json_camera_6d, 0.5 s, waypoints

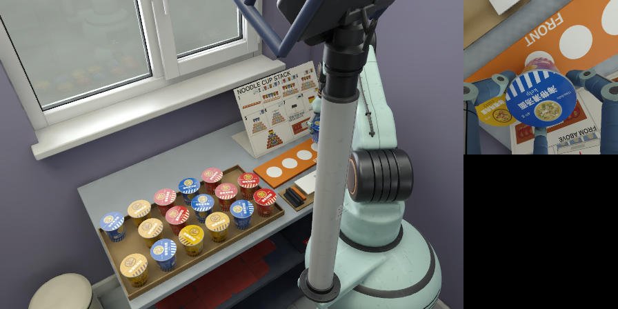R 364 -110 1496, 4 76 65, -89 -27 37, 69, tips 0 -42 147, 37 21 146, -37 21 146. Base. Camera 1014, -4 -76 -65
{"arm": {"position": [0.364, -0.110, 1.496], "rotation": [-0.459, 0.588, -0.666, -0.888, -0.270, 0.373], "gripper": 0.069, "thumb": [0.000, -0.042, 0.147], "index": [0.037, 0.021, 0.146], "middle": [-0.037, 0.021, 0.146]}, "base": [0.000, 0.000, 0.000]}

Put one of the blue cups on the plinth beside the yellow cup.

{"arm": {"position": [0.367, -0.103, 1.504], "rotation": [-0.455, 0.597, -0.661, -0.890, -0.266, 0.371], "gripper": 0.054, "thumb": [0.000, -0.033, 0.145], "index": [0.025, 0.015, 0.144], "middle": [-0.024, 0.014, 0.144]}, "base": [0.000, 0.000, 0.000]}
